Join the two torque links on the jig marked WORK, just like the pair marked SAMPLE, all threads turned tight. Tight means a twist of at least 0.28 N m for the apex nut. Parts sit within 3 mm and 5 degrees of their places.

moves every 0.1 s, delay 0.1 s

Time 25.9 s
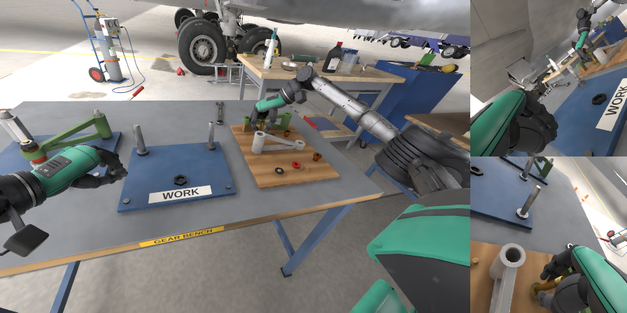C539 R529578395500600500403500524014t515531624i524561626m506561625r490540566l479539560e585539316 L436574326520580557469560426000t515458624i521449626m504450625r488449622l473447610e379526210 E469530

Rt500504500i500494500m500495500 Lm500500499
Rt500505500i500494500m500495500
Rt500505500i500494500m500495500
Rt500502499i499498499m500499499
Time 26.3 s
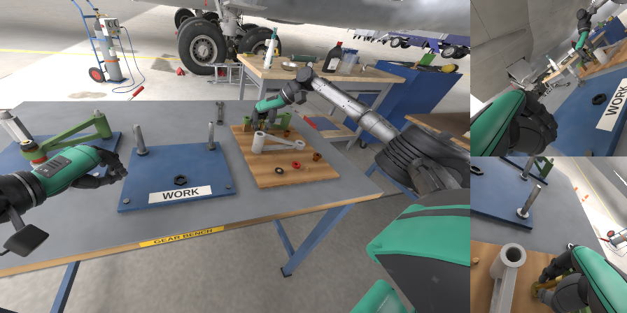C539 R529578395500600500403500524005t515534625i524555626m507555626r490540566l479539560e585539316 L436574326520580557469560426000t515459623i521449625m504450625r488449622l473447610e379526210 E469530

Rt500507497i499497498m500497498r500500499l500500499
Rt501511496i498496498m499496497r500500497l501500497
Rt501512496i499495498m499495497 Li500503499
Rm499494497r500500497
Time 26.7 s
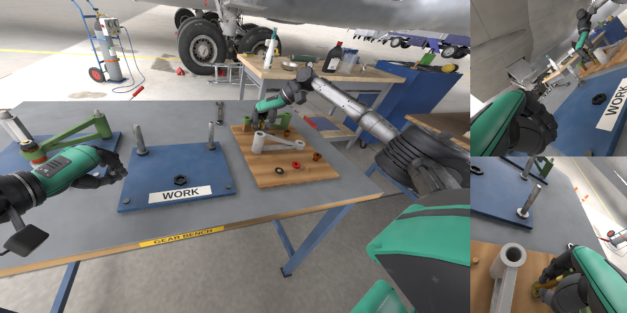C539 R529578395500600500403500524004t515536624i524554626m506555625r490540564l479539558e585539316 L436574326520580557469560426000t515459623i521449625m504450625r488449622l473447610e379526210 E469530

Ri499494498r500500497l501500497
R500492500m500495498
R500481500r500500497
R498468498r500500497l500500498
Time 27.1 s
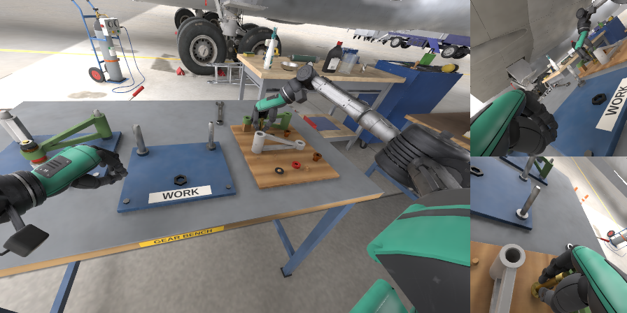C539 R529577395500600500403500524003t515536624i524554626m506554625r490540561l479539555e585539316 L436574326520580557469560426000t515459623i521449625m504450625r488449622l473447610e379526210 E469530

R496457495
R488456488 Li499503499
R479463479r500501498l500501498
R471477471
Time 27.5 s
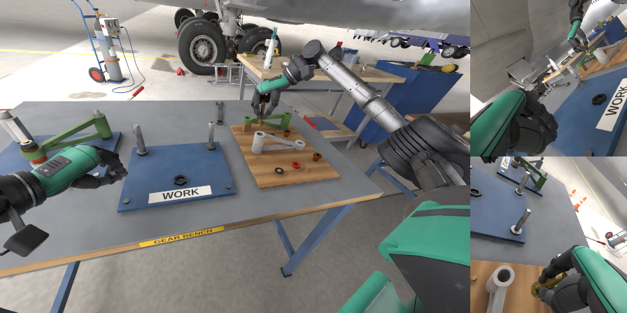C539 R526560392500600500403500524003t515536624i524554626m506554625r490540559l479539553e585535317 L436574326520580557469560426000t515459623i521449625m504450625r488449622l473447610e379526210 E469530

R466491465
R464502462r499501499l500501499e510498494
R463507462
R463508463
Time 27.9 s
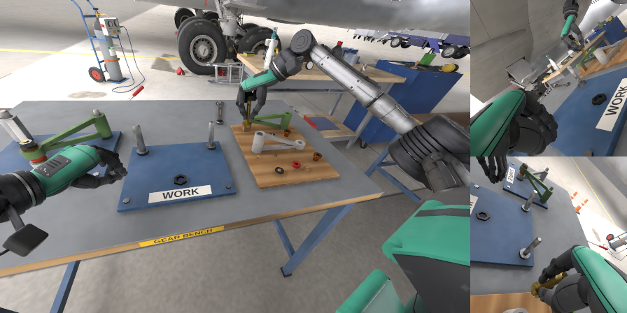C540 R512557377501600501403500524003t515536624i524554626m506554625r490541557l479541551e588534315 L436574326520580556469560426000t515459623i521449625m504450625r488449622l473447610e379526210 E469530

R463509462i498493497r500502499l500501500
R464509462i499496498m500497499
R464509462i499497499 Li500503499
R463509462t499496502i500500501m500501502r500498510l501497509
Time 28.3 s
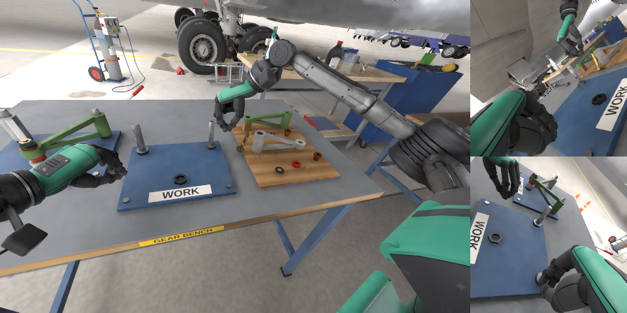C540 R496561361500600501403500524000t516542622i523551624m506551624r490543556l478542551e589535315 L436574326520580557469560426000t515459623i521449625m504450625r488449622l473447610e379526210 E469530

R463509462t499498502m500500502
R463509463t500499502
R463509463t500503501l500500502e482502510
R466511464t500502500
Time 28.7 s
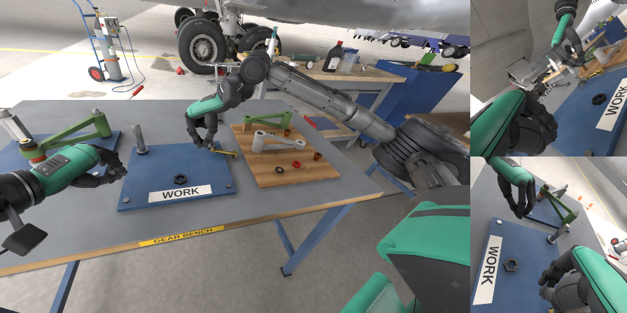C540 R481565345500600500403500524000t515540624i523551625m506551626r490540566l479538560e583537318 L436574326520580557469560426000t515459623i521449625m504450625r488449622l473447610e379526210 E469530

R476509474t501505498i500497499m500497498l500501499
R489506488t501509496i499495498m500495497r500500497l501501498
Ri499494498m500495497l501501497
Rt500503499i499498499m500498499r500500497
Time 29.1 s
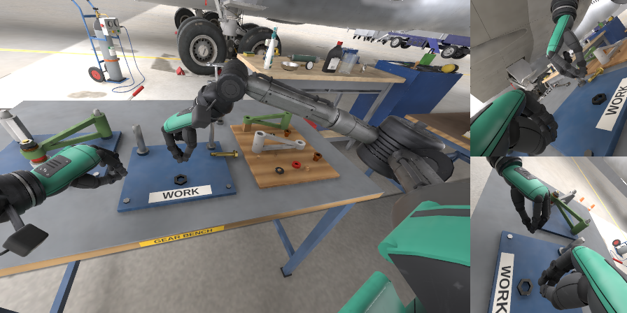C540 R472568337500600501403500524000t515542624i524550625m506550625r490540564l479539558e577538321 L436574326520580557469560426000t515459623i521449625m504450625r488449622l473447610e380526210 E469530

Rr500500497l500500498
Rl500500498
R502500502501503499500t500501500i500501500m500501500l500500499
R505502505503507499500t500493501i501508501m500509501r500500502l500500502
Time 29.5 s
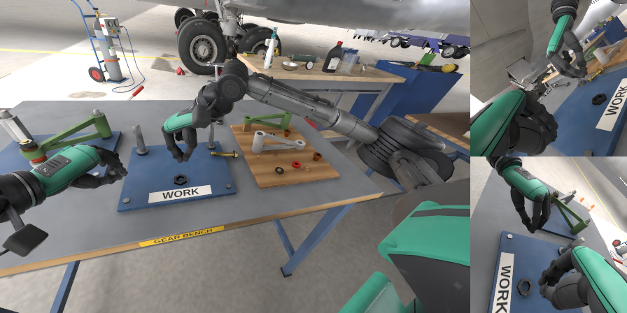C540 R472568337500600501403500524000t515541624i523550625m506550625r490540561l479540555e577538321 L436574326520580557469560426000t515459623i521449625m504450625r488449622l473447610e380526210 E469530

R509503508505511498500t500487500i501513501m500514500r500499503l500499504
R511504511507514497500t500486500i500516500m500515500
R513504512508516497500t500490500i500510500r500500502l500500502
R513505513508517497500r500500502
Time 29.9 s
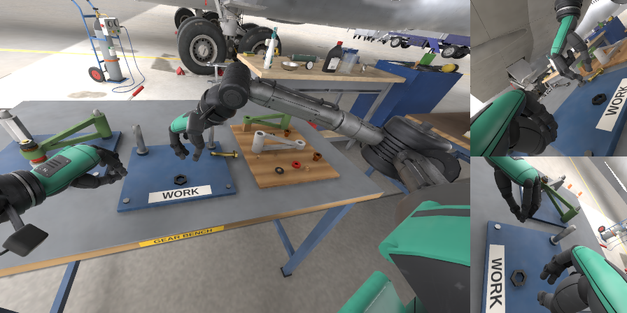C540 R476570341504600508409501541020t515529624i524564626m506564625r490539564l478539559e579538320 L436574326520580557469560426000t515459623i521449625m504450625r488449622l473447610e379526210 E469530

R513505513508517497500
R513505513508517497500r500500501
R513505513508517497500
R512505513508517497500
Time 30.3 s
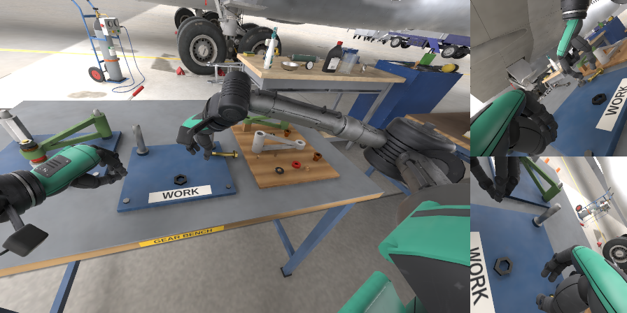C540 R482572347511598517422498562026t515526624i524567626m506567625r490540566l478539559e580538319 L436574326520580557469560426000t515459623i521449625m504450625r488449622l473447610e379526210 E469530

R512505513508517497500
R512505513508517497500
R513505513508517496500
R513505514508517496500e491501504
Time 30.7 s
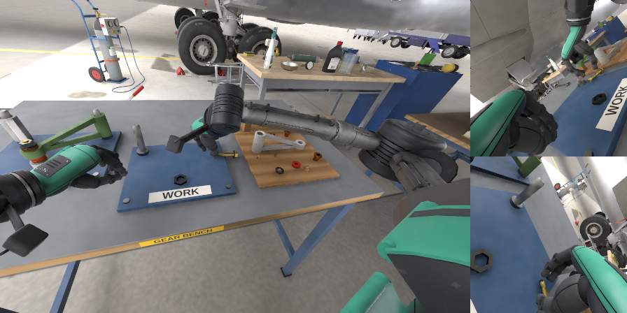C540 R488574353520595524440493579026t515526624i524567626m506567625r490540566l478539559e578539320 L436574326520580557469560426000t515459623i521449625m504450625r488449622l473447610e379526210 E469530

R512506514508517497500e490501504
R512505514509517497500e489501505
R512505513508517497500e487504505
R513505514508517496500
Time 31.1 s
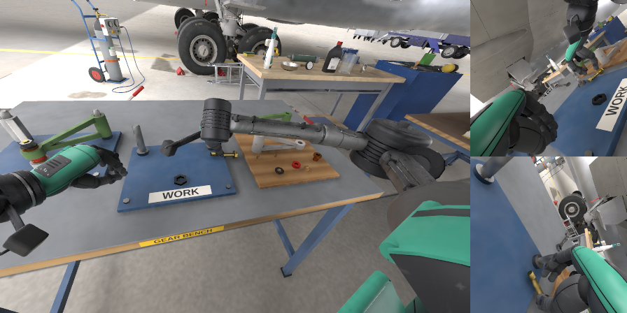C540 R493576359531590529461485591026t515526624i524567626m506567625r490540566l478539559e574539322 L436574326520580557469560426000t515459623i521449625m504450625r488449622l473447610e379526210 E469530

R510507511506514497500
R507509507505510498500
R504507503
R502504501
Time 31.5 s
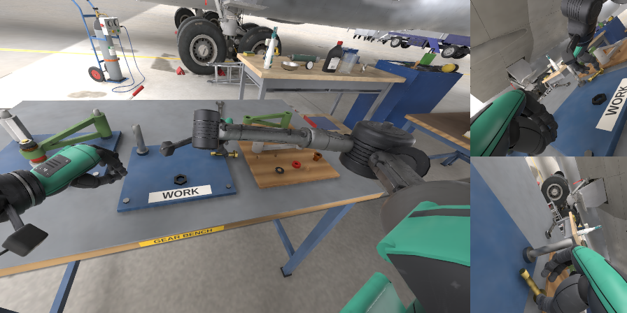C540 R498579363540587530477478595026t515526624i524567626m506567625r490540566l478539559e570542323 L436574326520580557469560426000t515459623i521449625m504450625r488449622l473447610e379526210 E469530

R500501500500500500500
hold
hold
R501501501
R503504502500501500500
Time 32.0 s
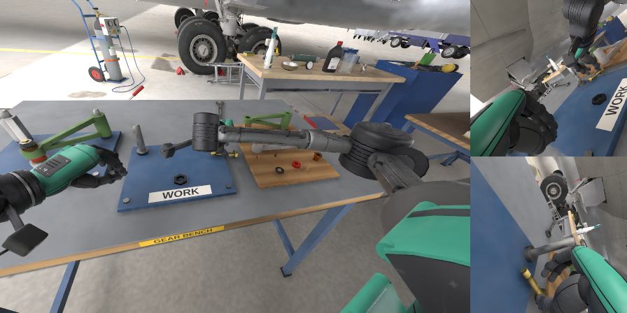C540 R498580364540587530477478595026t515526624i524567626m506567625r490540566l478539559e570542323 L436574326520580557469560426000t515459623i521449625m504450625r488449622l473447610e380526210 E469530

R504508502
R504510503
R504509503
R504507502
